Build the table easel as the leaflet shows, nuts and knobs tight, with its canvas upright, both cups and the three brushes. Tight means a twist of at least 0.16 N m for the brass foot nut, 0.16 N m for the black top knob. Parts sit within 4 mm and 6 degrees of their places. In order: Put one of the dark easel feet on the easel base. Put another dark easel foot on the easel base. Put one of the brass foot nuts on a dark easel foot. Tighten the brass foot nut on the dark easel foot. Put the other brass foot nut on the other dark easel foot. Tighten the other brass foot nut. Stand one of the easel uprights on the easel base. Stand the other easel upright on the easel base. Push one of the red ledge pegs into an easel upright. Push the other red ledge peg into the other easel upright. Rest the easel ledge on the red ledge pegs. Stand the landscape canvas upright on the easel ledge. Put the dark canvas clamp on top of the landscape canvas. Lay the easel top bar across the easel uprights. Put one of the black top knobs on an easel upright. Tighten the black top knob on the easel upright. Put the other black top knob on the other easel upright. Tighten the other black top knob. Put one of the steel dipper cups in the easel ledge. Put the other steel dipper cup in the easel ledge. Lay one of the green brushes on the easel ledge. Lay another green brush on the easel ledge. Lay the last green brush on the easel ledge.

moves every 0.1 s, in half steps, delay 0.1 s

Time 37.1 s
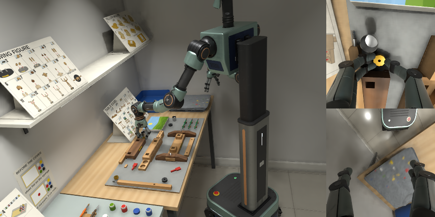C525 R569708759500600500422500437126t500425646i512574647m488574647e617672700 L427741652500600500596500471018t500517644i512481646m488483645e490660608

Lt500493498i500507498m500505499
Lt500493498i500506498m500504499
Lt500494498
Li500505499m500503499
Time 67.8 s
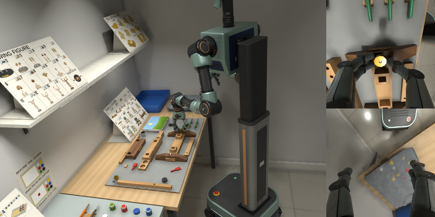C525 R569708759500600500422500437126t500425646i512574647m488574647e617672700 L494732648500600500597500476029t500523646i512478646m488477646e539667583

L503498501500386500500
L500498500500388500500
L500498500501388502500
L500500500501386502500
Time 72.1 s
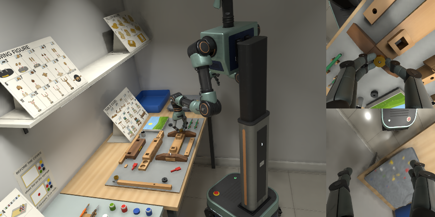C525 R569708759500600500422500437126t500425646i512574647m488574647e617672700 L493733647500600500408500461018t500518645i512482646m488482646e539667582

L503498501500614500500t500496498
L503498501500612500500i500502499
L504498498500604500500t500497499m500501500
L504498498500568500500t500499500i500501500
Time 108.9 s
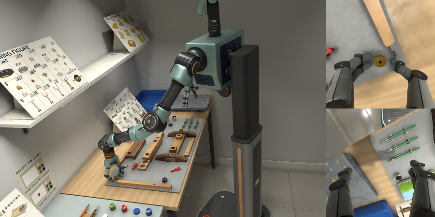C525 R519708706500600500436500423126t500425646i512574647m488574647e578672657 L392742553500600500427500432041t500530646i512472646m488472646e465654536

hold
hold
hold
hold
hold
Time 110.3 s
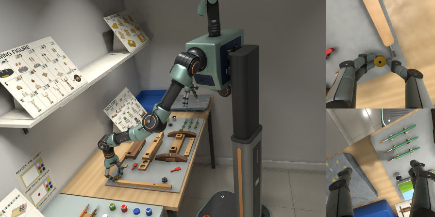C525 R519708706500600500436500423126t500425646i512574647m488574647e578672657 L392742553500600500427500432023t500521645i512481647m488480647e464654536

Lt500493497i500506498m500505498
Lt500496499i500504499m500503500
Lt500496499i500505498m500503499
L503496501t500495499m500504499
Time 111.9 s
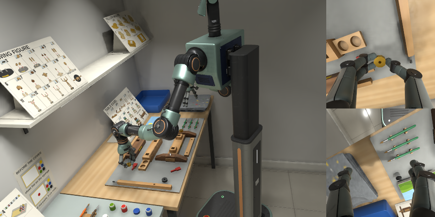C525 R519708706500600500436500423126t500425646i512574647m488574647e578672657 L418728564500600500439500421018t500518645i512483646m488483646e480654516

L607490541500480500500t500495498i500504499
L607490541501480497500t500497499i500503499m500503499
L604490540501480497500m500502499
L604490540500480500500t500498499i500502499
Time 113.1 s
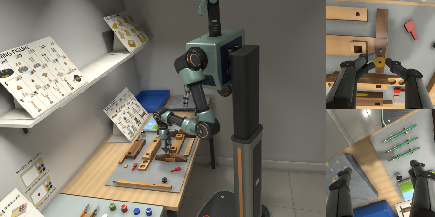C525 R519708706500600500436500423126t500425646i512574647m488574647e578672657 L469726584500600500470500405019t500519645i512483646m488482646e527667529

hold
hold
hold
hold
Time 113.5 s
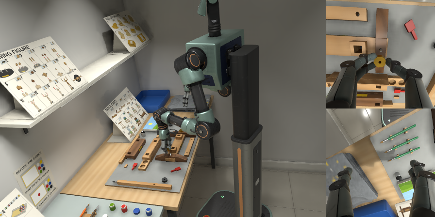C525 R519708706500600500436500423126t500425646i512574647m488574647e578672657 L469726584500600500470500405019t500519645i512483646m488483646e527667529

Lt500496499m500503500
Li500503499
Lt500497499
Lm500502499
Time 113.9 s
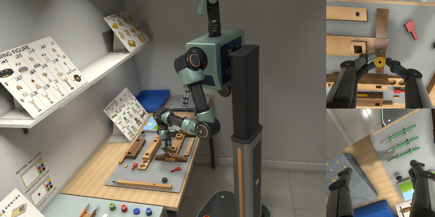C525 R519708706500600500436500423126t500425646i512574647m488574647e578672657 L469726584500600500470500405019t500519645i512483646m488482646e527667529

Lt500498499i500502499
hold
L501500497
Lt500497499
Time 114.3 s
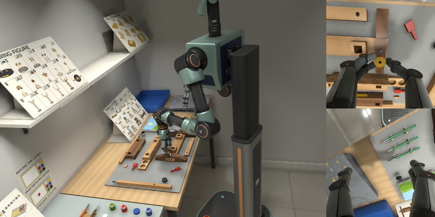C525 R519708706500600500436500423126t500425646i512574647m488574647e578672657 L469726584500600500470500405020t500520645i512483646m488483646e527667529

L502500499t500496499i500503500
Lm500503499
hold
L509500496i500503499
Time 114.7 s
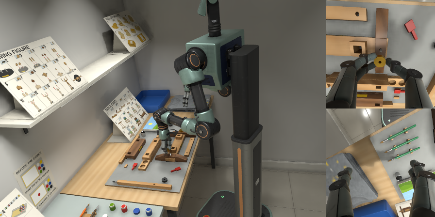C525 R519708706500600500436500423126t500425646i512574647m488574647e578672657 L469727584500600500470500405019t500519645i512483647m488483646e527667529

L525502492501500502500
L528504490t500497499m500502499
L518502492i500502499
hold
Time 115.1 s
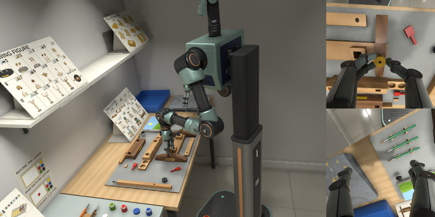C525 R519708706500600500436500423126t500425646i512574647m488574647e578672657 L473728582499600500470500405019t500519645i512483647m488483646e532666528

hold
L500498500
hold
Li500503499
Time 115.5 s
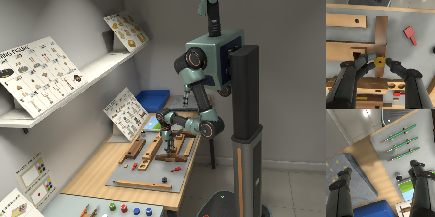C525 R519708706500600500436500423126t500425646i512574647m488574647e578672657 L473728582499600500470500405020t500519645i512483647m488482646e532666528

hold
hold
hold
hold
L502504499
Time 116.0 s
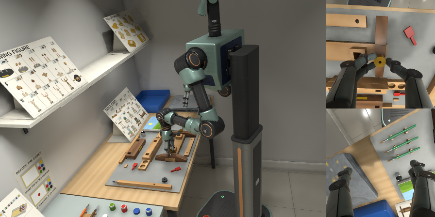C525 R519708706500600500436500423126t500425646i512574647m488574647e578672657 L473727582499600500470500405020t500519645i512483646m488482646e532666528

L502508499
L502510499
L502510499
L502510499
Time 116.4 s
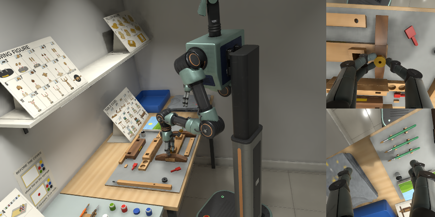C525 R519708706500600500436500423126t500425646i512574647m488574647e578672657 L473730582499600500470500405020t500519645i512483646m488482646e532666529

L502510499
L502510499499500503500
L502510499
L504508498
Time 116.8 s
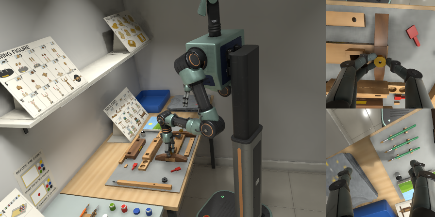C525 R519708706500600500436500423126t500425646i512574647m488574647e578672657 L473732582498600499470499405019t500519645i512483646m488483646e533666529

Lt500495499m500503500
L502498499t500494498i500503499m500504499
Lt500493498
Li500504499
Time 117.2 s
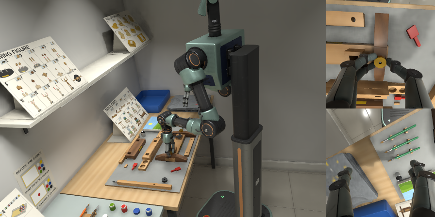C525 R519708706500600500436500423126t500425646i512574647m488574647e578672657 L473732582498600499470499405019t500519645i512483646m488483646e533666530

hold
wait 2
L500498500501538497500t500495498i500503499m500503499
L500498500500578496500t500496499i500502500
L500498500501596497500m500502500
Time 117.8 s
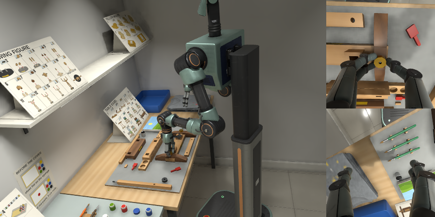C525 R519708706500600500436500423126t500425646i512574647m488574647e578672657 L473732582499600500461499408019t500519645i512483646m488483646e533666529

L500498500502596499500
L500498500500596500500t500496499
L500498500500596500500t500497499i500502499
L500498500500596500500t500498499m500501499
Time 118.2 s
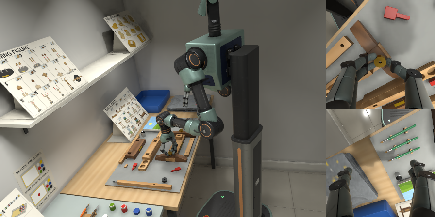C525 R519708706500600500436500423126t500425646i512574647m488574647e578672657 L473732582500600500410500455019t500519645i512483647m488483646e531666529

L500500500501594502500
L503500501501594502500
L503498501500590500500t500499500
L502498499500558500500i500501500m500501500
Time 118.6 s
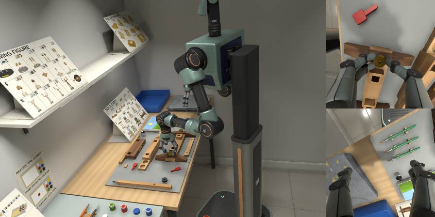C525 R519708706500600500436500423126t500425646i512574647m488574647e578672657 L473732583500600500403500524019t500519645i512482647m488483646e532666529

Lt500501500i500499500m500499500
Lt500502500i500498500m500497500
Lt500504500i500496500m500496500
Li500497500
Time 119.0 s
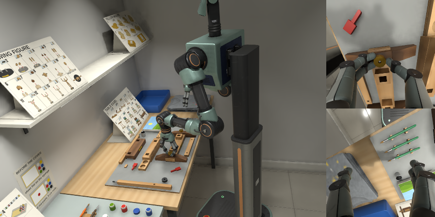C525 R519708706500600500436500423126t500425646i512574647m488574647e578672657 L473732583500600500412500548022t500520645i512481647m488482646e532666530

Lt500502500
Lt500501500
Li500499500m500499501
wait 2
L502498499500454500500
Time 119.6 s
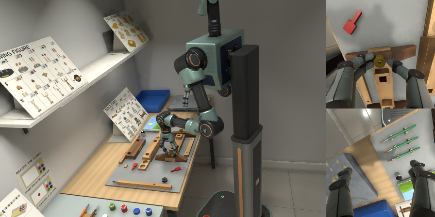C525 R519708706500600500436500423126t500425646i512574647m488574647e578672657 L473732583500600500412500547029t500523645i512477647m488478647e532666529

L503498497500408500500
L503498497500390500500
L501500497500390500500
L501500497500386500500
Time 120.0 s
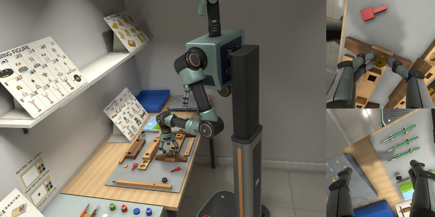C525 R519708706500600500436500423126t500425646i512574647m488574647e578672657 L473732582500600500403500477029t500523645i512477647m488478647e531666529

L501498497500386500500
L504498498500388500500
L504498498500388500500
L504498498500386500500
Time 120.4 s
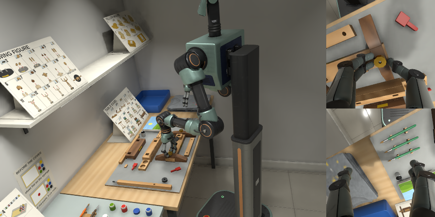C525 R519708706500600500436500423126t500425646i512574647m488574647e578672657 L473732582500600500451500413029t500523645i512477647m488478647e532666529

L502498499500386500500
L502498499500386500500
L504498498500386500500
L504498498500384500500
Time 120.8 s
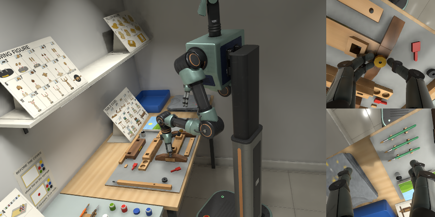C525 R519708706500600500436500423126t500425646i512574647m488574647e578672657 L473732582500600500532500405029t500523645i512477647m488478647e532666529

L502498499500388500500
L503498501500386500500
L503500501500388500500
L502500499500388500500
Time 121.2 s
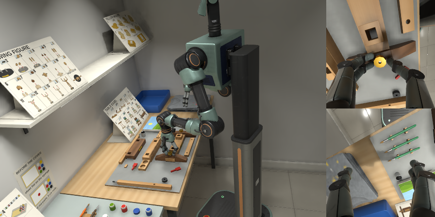C525 R519708706500600500436500423126t500425646i512574647m488574647e578672657 L474732582500600500586500450029t500523645i512477647m488478647e532666529

L502498499500386500500
L502498499500386500500
L503498501500386500500
L501498502500386500500
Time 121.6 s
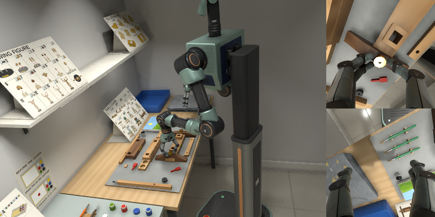C525 R519708706500600500436500423126t500425646i512574647m488574647e578672657 L474732582500600500595500530029t500523645i512477647m488478647e532666529

L500498500500388500500
L500500500500388500500
L502500499500386500500
L502498499500386500500
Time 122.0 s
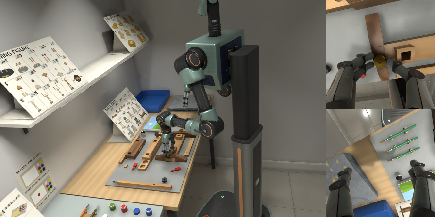C525 R519708706500600500436500423126t500425646i512574647m488574647e578672657 L473733583500600501543499590029t500523645i512477647m488478647e532666529

L501498497500386500500
L499498498500388500500
L500498500500396500500t500496500i500505500m500504500
L500498500500434500500t500497499i500503499m500503499
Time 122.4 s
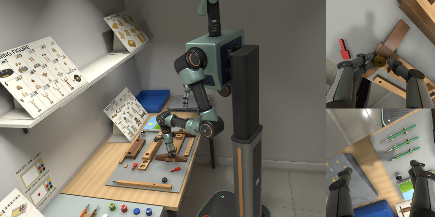C525 R519708706500600500436500423126t500425646i512574647m488574647e578672657 L473732583500600501463499593029t500523645i512477647m488478647e532666529

L502498499500474500500t500490496i500509497m500508497
Lt500498499i500503499m500502499
Lt500493498i500507498m500505499
Lt500489497i500510497m500508498
Lt500487495i500511496m500510497
Lt500488496i500511497
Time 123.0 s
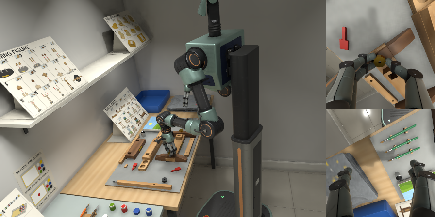C525 R519708706500600500436500423126t500425646i512574647m488574647e578672657 L473732583500600501445499583018t500518644i512482646m488483645e532666529

Lt500489496i500510497m500507498
Lt500490496i500509497
Lt500491497m500506498
L502498499500508500500t500492498i500508498m500505499
L502498499500546500500
L502500499498588501500t500492498i500507498
L504500498498608501500t500493498m500504499
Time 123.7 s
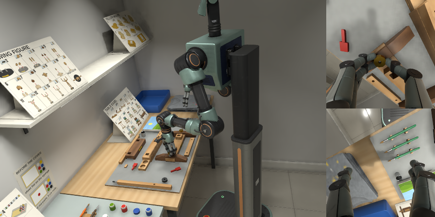C525 R519708706500600500436500423126t500425646i512574647m488574647e578672657 L473732583500600500465500594019t500518645i512482646m488483646e532666530

L504500498500612500500t500494498i500506498m500503499
L503500497500614500500
L501500497500616500500t500495498
L501500497500614500500t500496498i500505498m500502499
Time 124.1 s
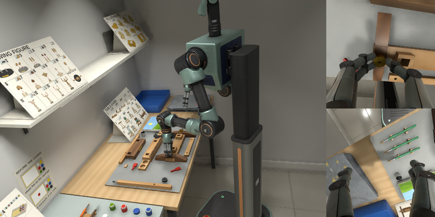C525 R519708706500600500436500423126t500425646i512574647m488574647e578672657 L473732583500600500535500594019t500518645i512481646m488483646e532666530

L501500497500612500500
L502500499500614500500
L502500499500612500500t500493498i500506498m500503499
L501498497502614499500t500491497i500507498m500505499
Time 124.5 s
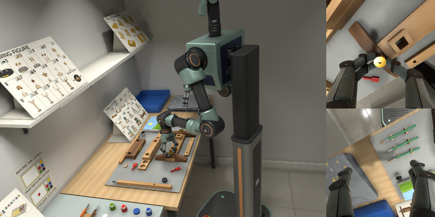C525 R519708706500600500436500423126t500425646i512574647m488574647e578672657 L474733582500600500596500528019t500519644i512482646m488483646e533666530

L501498497502614499500i500508498
L501500497500616500500t500491497m500506498
L502500499500614500500
L502500499500616500500t500492498m500505499
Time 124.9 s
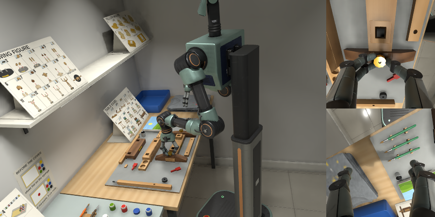C525 R519708706500600500436500423126t500425646i512574647m488574647e578672657 L474733582500600500591500458018t500518644i512482646m488484646e532666529

L501498497500614500500
L501498497500616500500t500493498i500506498m500504499
L500500500500614500500
L500500500500612500500t500495498i500505499m500503499
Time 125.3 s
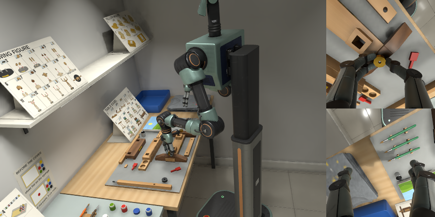C525 R519708706500600500436500423126t500425646i512574647m488574647e578672657 L473732582500600500529500404018t500518645i512482646m488483646e532666529

L502500499500614500500
L502500499500616500500t500496499i500504499m500502500
L502500499500614500500
L502500499500614500500
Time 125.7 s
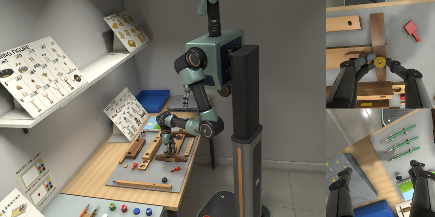C525 R519708706500600500436500423126t500425646i512574647m488574647e578672657 L473733582500600500449500414019t500519645i512482647m488483646e532666529

L500500500500612500500m500502499
L500500500500614500500t500496499i500503499
L503500501500616500500t500497499
L503500501500614500500i500502499m500501499
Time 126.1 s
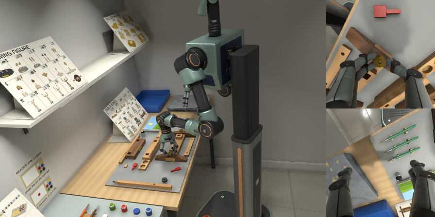C525 R519708706500600500436500423126t500425646i512574647m488574647e578672657 L473733582500600500402500479019t500519645i512482646m488483646e531666529

L502500499500606500500t500498499
L502500499500568500500t500499500i500501500m500500501
L502498499500526500500t500501500i500499500m500499500
Lt500502500i500498500m500498500
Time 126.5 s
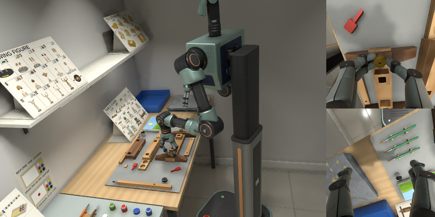C525 R519708706500600500436500423126t500425646i512574647m488574647e578672657 L473733583500600500412500548020t500519645i512482646m488482646e531666530

Lt500503500i500496500m500497500
Lm500497500
hold
Lt500501500m500498500
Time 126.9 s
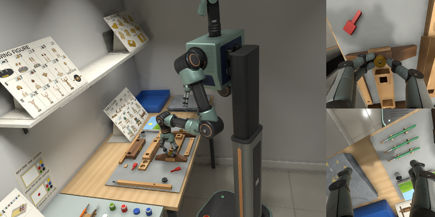C525 R519708706500600500436500423126t500425646i512574647m488574647e578672657 L473733583500600500412500548026t500522645i512478646m488479646e531666530

Lt500501500m500498500
Lt500501500
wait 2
L501500497501454502500
L501500497501408502500
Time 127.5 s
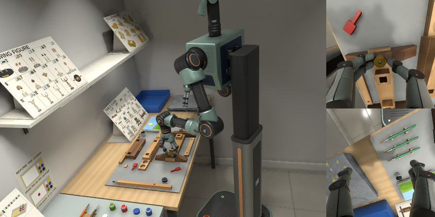C525 R519708706500600500436500423126t500425646i512574647m488574647e578672657 L473733583500600500411500545029t500523645i512478646m488478646e531666530

L503498497500390500500
L503498497500386500500
L501498497500388500500
L502498499500386500500
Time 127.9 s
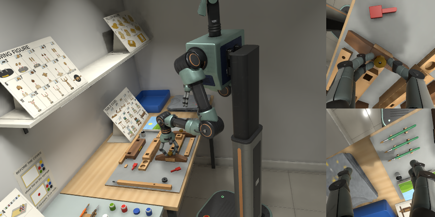C525 R519708706500600500436500423126t500425646i512574647m488574647e578672657 L473733582500600500405500467029t500523645i512478646m488477646e532666529

L502498499500386500500
L504498498500384500500
L503498497500386500500
L503498497501388502500
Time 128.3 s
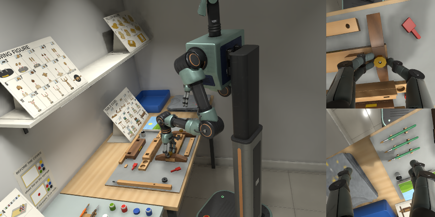C525 R519708706500600500436500423126t500425646i512574647m488574647e578672657 L473733582500600500461500408029t500523645i512478646m488477646e532666529

L502498499501388502500
L504498500500388500500
L503498501500386500500
L502498499500386500500
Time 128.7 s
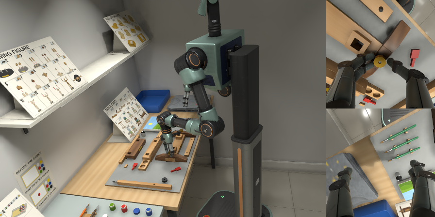C525 R519708706500600500436500423126t500425646i512574647m488574647e578672657 L473733582500600500540500408029t500523645i512478646m488477646e532666529

L502498499500386500500
L502498499500386500500
L503500501501388502500
L503500501501386502500
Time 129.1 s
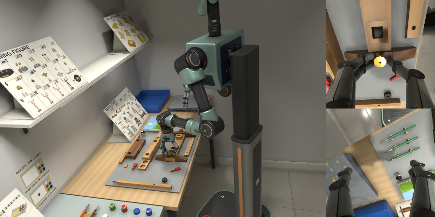C525 R519708706500600500436500423126t500425646i512574647m488574647e578672657 L473733582500600500595500468029t500523645i512478646m488477646e532666529

L503498501500386500500
L502498499502386499500
L502498499500384500500
L502498499500384500500
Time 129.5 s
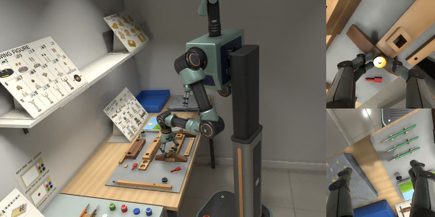C525 R519708706500600500436500423126t500425646i512574647m488574647e578672657 L474733582500600500588500548029t500523645i512478646m488477646e532666529

L500498500501386502500
L500500500501386502500
L500498500500388500500
L500498500500388500500
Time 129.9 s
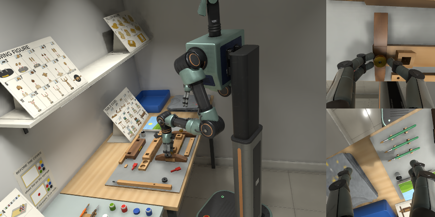C525 R519708706500600500436500423126t500425646i512574647m488574647e578672657 L473733583500600500523500597029t500523645i512478646m488477646e533666529

L499498498500386500500
L501500497500394500500t500496500i500504500m500503500
L501498497500432500500t500495500i500505500m500504500
L502498499500474500500
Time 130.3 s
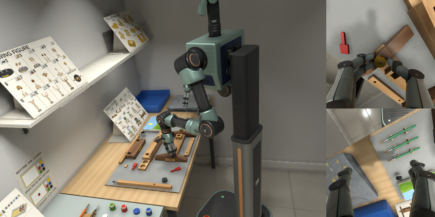C525 R519708706500600500436500423126t500425646i512574647m488574647e578672657 L473733583500600500449500586026t500522645i512479646m488479646e532666530

Lt500499500i500501500m500501500
Lt500494498i500504499m500503499
Lt500490496i500507497m500506498
hold
Li500508498m500506499
Lt500491497i500507498
Lm500505499
hold
L502498499500508500500t500492498i500506498m500504499
